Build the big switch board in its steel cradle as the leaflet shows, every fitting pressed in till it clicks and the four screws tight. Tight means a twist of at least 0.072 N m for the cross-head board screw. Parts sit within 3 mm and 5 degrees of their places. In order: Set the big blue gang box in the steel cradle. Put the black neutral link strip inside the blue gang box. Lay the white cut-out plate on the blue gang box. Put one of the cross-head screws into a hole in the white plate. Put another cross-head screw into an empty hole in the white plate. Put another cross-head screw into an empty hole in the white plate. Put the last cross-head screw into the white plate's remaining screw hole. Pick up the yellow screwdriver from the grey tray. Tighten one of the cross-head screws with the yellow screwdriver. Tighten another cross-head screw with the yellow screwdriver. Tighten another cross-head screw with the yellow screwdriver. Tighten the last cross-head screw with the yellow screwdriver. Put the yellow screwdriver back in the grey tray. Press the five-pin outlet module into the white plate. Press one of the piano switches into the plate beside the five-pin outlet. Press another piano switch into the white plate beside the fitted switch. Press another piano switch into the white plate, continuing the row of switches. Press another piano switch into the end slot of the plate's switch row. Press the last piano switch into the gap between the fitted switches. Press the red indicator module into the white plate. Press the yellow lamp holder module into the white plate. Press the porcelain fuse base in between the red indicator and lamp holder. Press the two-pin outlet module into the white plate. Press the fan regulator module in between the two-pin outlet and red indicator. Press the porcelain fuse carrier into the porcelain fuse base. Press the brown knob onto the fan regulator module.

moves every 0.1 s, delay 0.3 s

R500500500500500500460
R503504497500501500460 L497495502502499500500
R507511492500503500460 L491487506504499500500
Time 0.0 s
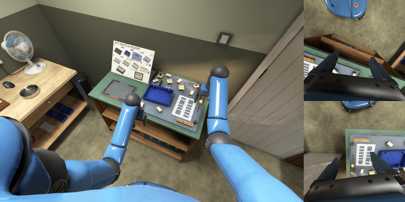C554 R580663369500600500402500521094e567629294 L479689349500600500402500521094e457651275

R514522486500511500500 L483475513509497501500
R521532479500523500460 L474463521516494501500
R523536476500531500460 L469456525522493501500
R522535477500534500473 L467452526525492500500
R521533479500534500500 L466451527527492499500
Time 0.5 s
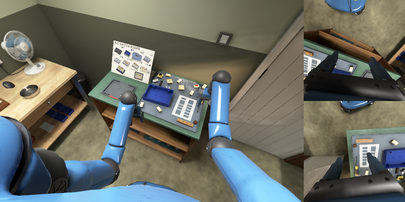C554 R585671364500600500406500534067e569632290 L473681353499599511402497517094e457651274

R520532480500534500500 L465451527528492499500
R520531480500534499500 L466451527527492498500
R520531480500535499500 L468452525524493498500
R520532480501534500500 L473458521520495498500
R520532480501532500500 L478466517515497498500
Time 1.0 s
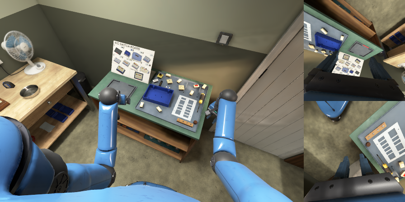C553 R597690352499600500446500584033e572639278 L455654368496583556400495500094e453652271

R519529481500527500500 L484476512510498499500
R517526483500522500500 L490485507506498500500
R513520487500515499500 L495492504503499500500
R508513492500509499500 L498497501
R504506496500504500500
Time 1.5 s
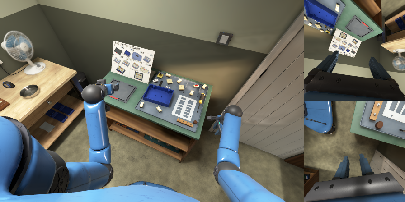C554 R607707341499600500502500600033e574643270 L442636378494563577400500492094e451651273

R501502498500501500500
hold
hold
hold
B501501500
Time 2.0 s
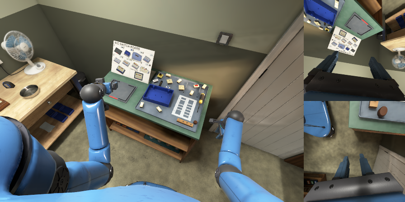C554 R611712338500600500515500599033e575644267 L441634378493562578400500492094e450651273

B503503501
B506506502
B510510502
B513513503
B516515504
B519518505
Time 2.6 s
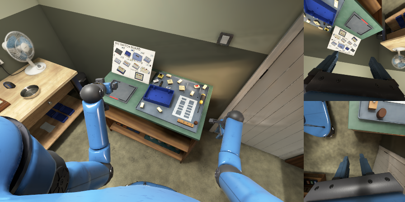C553 R610712339500600500514500599033e574644268 L441634379493562578400500492094e450651274

B522521505
B524524506
B526526506
B528528507
B530530508
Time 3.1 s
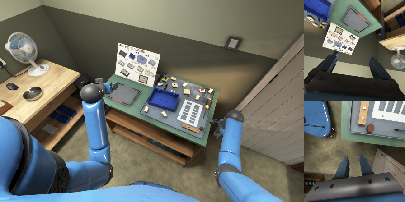C553 R610712338500600500514500599033e575644268 L441634378493562578400500492094e450651274

B532531508
B534533508
B535534508
B535535509
B536535509
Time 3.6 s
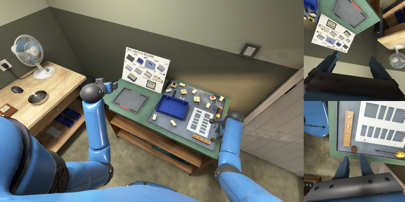C553 R611712338500600500514500599033e575644267 L441634378493562578400500492094e450651274

B537536509
B536536509
B536536509
B536535509
B535535508
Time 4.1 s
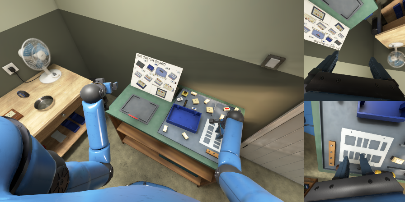C553 R611712338500600500514500599033e575644267 L441634378493562578400500492094e450651273

B534534508
B533532508
B531530508
B529529507
B527527507
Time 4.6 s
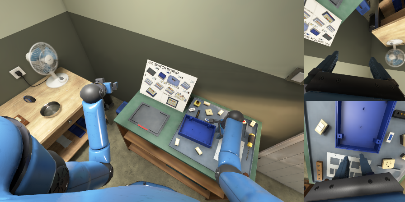C554 R611712338500600500514500599033e575644267 L441634378493562578400500492094e450651273

B525524506
B522522505
B520520505
B517517505
B514513504
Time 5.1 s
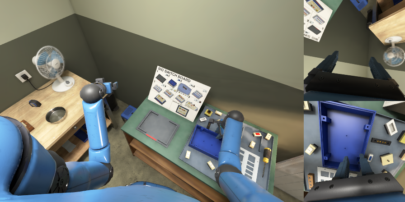C554 R611712338500600500514500599033e575644267 L442634378493562578400500492094e451651273

B511511502
B508508502
B505505501
hold
hold
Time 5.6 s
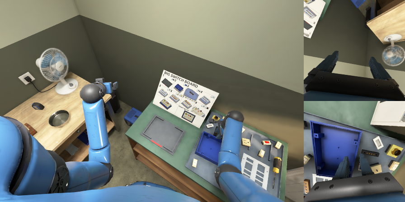C554 R611712338500600500514500599033e575644267 L442635378493562578400500492094e451651273

hold
L500500499
R500499500e500504500 L500504500e500504500
Re500508499 L499508501e500508500
Re499512499 L499511501e500511501
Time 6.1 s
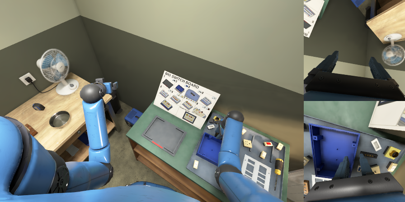C553 R610712338500600500514500599033e575644267 L441634378493562578400500492094e450651273

Re500514499 L500512500e500514501
R500499500e500517500 L501515499e500516501
Re500518500 L501517499e500518500
Re500519500 L500518500e500519500
Re500519501 L499519500e500519500
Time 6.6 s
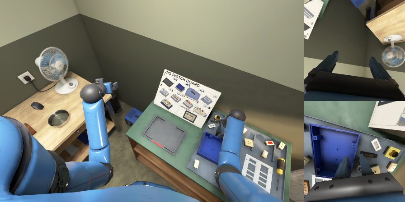C554 R611708338500600500514500599033e575645267 L441635378493562578400500492094e451651273

Re501519502 L499519500e500520500
Re501518502 L500518500e500519501
Re501517502 L500516500e500517501
Re501514502 L500515499e500515500
R500501499e501511502 L500512499e500512500
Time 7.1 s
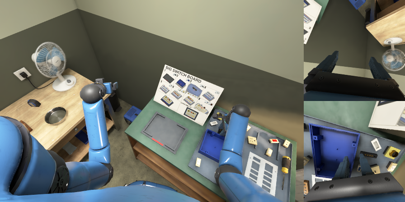C554 R611697338500600500514500599033e575644267 L441634378493562578400500492094e450651273

Re501508501 L500509500e500509500
L500505500e500506500
hold
hold
R501500500
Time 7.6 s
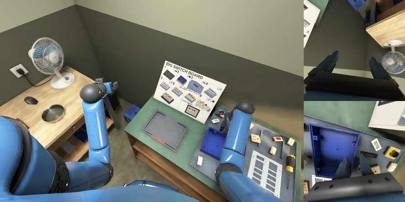C554 R610689338500600500514500599033e575644268 L441634378493562578400500492094e450651273

R508500496500503500500
R516501492500508500500
R519504491500518500500
R518508492500526500500
R513514494500522500500
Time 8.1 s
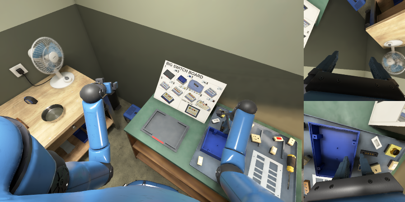C554 R613689337500600500518500598033e576644268 L441634378493562578400500492094e451651273

R507517497500513500500
R503514498
R500509499
R499506500
R500503500
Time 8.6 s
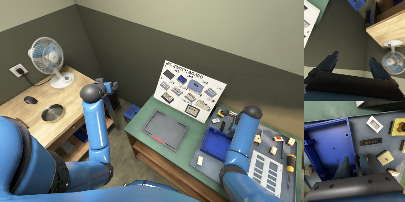C554 R620695334500600500549500587033e578644266 L441634378493562578400500492094e450651273

hold
hold
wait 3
R499507500500501500500
R499514500
R499518500
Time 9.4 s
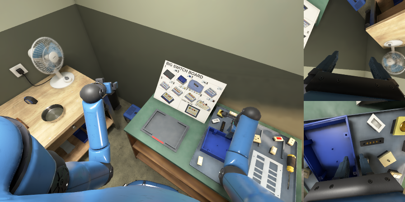C554 R620697334500600500549500587033e578644266 L441634378493562578400500492094e450651273

R500518500
R500513500
R500507500
R500503499
hold
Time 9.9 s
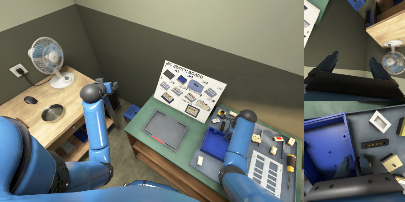C554 R620705334500600500550500587033e578644266 L441634378493562578400500492094e450651273

R500500500
R500500500500500499467
hold
hold
hold
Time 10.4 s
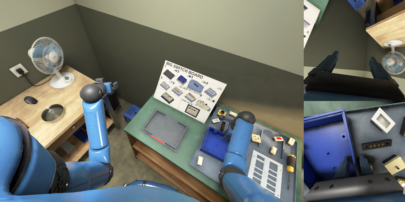C554 R620707334500600500550500587033e578644266 L441634378493562578400500492094e450651273

hold
hold
hold
hold
hold
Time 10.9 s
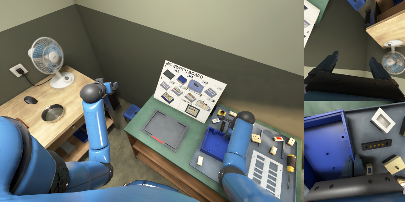C554 R620707334501600500550500587008e578644266 L441634378493562578400500492094e450651273

hold
R500488500
R499474501
R493459503
R482451506
R463463514499501501500
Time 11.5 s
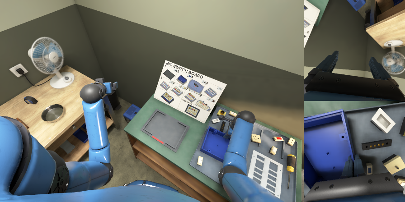C554 R620705334500600500550500587008e578644266 L441634378493562578400500492094e450651273

R447483521
R439495524499501500500
R438498524500501500500
R438499523500501501500
R438499523499502501500
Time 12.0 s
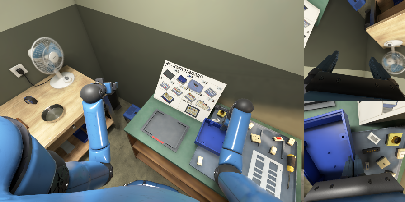C553 R605687340501600500551499586007e573644268 L441634378493562578400500492094e450651274

R438499523
R438498524500501501500
R438498524500501501500
R438499524500501501500
R442504522500501501500
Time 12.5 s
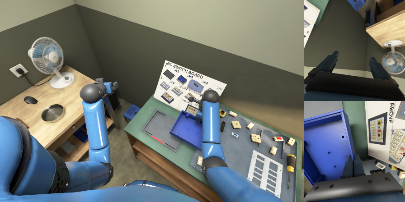C554 R571687353501600500554499584007e562643275 L441634378493562578400500492094e450651273

R451509518
R469516511499500501500
R487520505
R497516501
R499509500500500501500
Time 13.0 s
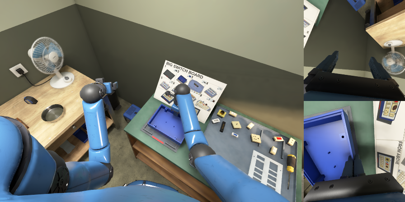C554 R539690365501600501556499583007e550635285 L442634378493562578400500492094e451651273

R500504500
R500502500
hold
hold
R500498499499500501500
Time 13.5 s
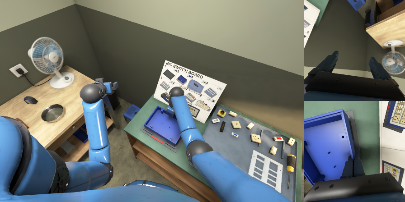C554 R536697367501600501556499583007e548634287 L441634378493562578400500492094e450651273

hold
hold
hold
hold
hold
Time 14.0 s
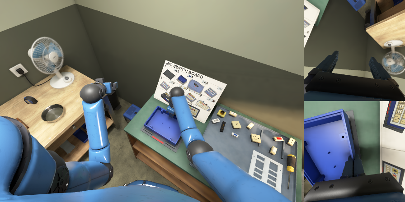C554 R536698367500600500556500583007e548634287 L441634378493562578400500492094e450651273

R500499498498500499500
R501500497497499498500
R500502498497499498500
R500504499498500498500
R500504499
R499502500
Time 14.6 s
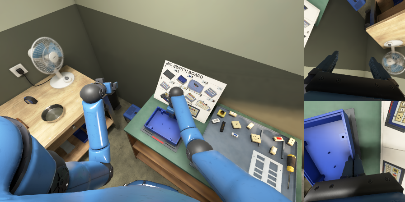C554 R536698366503600498555500583007e548633288 L441634378493562578400500492094e450651273

R498500500
R498499501
R499502501501500502500
R500504499502500504500
R500504497
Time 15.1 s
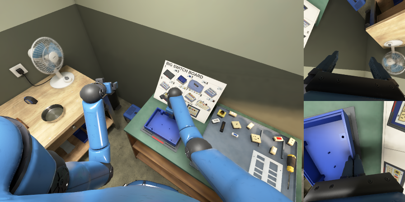C554 R535700366504600497555500583007e547632289 L441634378493562578400500492094e450651273

R499502497
R499504498
R501507500
R502507501
R502506501
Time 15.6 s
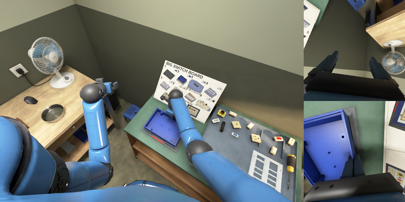C554 R535703366501600500556500583007e548634288 L441634378493562578400500492094e450651273

R501504501
R501503501
hold
hold
R501501500501500499521
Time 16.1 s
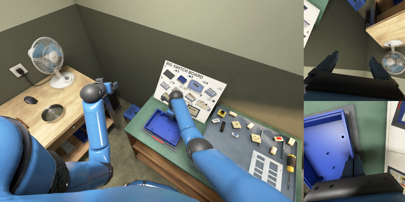C554 R536706366500600499556501583008e548632289 L441634378493562578400500492094e450651273

hold
hold
hold
hold
hold
hold
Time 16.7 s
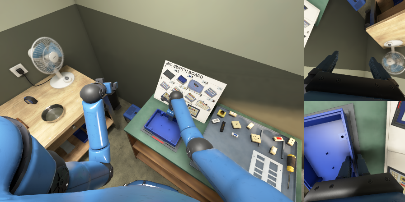C554 R536706367501600499556501583028e548632290 L441634378493562578400500492094e450651273

hold
R500488500
R502476499500498500500
R513464498500490500500
R526459495500481500500
R538471493500472500500
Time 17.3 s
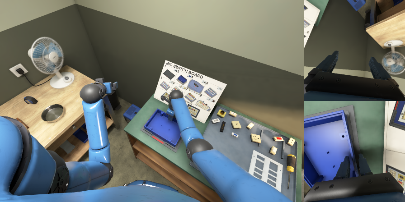C554 R536703366501600499555500583029e548633289 L441634378493562578400500492094e450651273

R546488492499465500500
R547498492499463500500
R544500493500463500500
R543500492499462500500
R542499493499462500500
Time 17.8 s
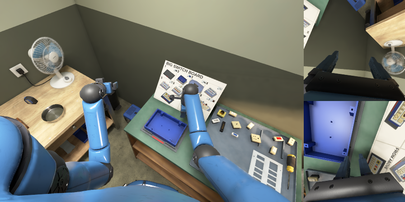C553 R554689364501600500510500599029e555637284 L441634378493562578400500492094e450651274

R543500493500463500500
R545500492500463500500
R550500491500463500500
R556500491500466500500
R560500490500478499500
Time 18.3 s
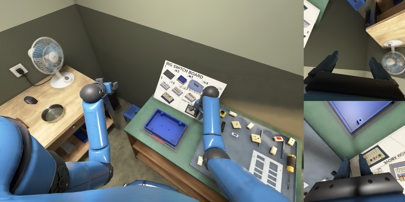C554 R579689359500600500442500582029e565639281 L441634378493562578400500492094e451651273

R562500489500491499500
R558504490
R550511491
R531517495 L500500500
R513520498
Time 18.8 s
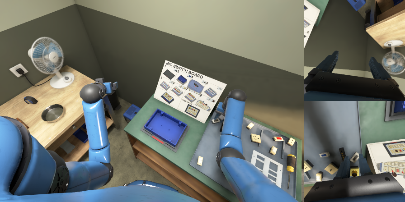C554 R610689354500600500414500551029e577637281 L441634378493562578400500492094e450651273

R503516499
R500509500
R499505500
hold
hold
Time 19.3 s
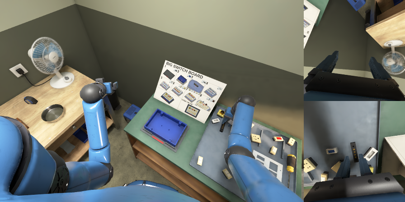C554 R622698352500600500414500551029e584634282 L441634378493562578400500492094e450651273

R500500500
hold
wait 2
R500508500
R500517500
R500521499
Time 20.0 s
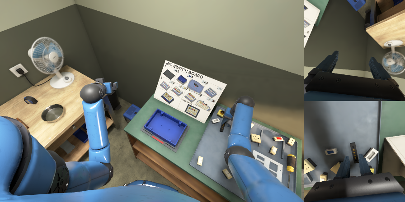C554 R622699352500600500414500551029e584634282 L441634378493562578400500492094e450651273

R500521500
R500517500
R500510500
R500504500
hold
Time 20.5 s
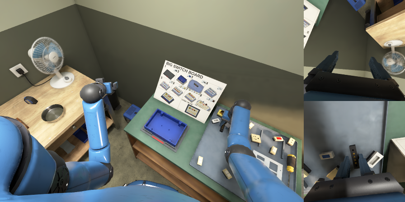C554 R622708352500600500414500551029e585632283 L441634378493562578400500492094e450651273

R500500499
R500500499500500500471
hold
hold
hold
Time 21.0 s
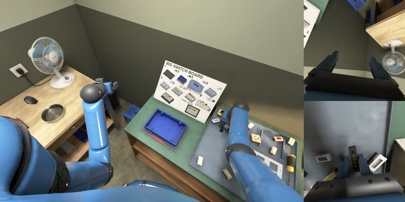C554 R622711352500600500414500551029e585632284 L441634378493562578400500492094e450651273

hold
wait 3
R500488500
R498474500
R491458500
R479450500
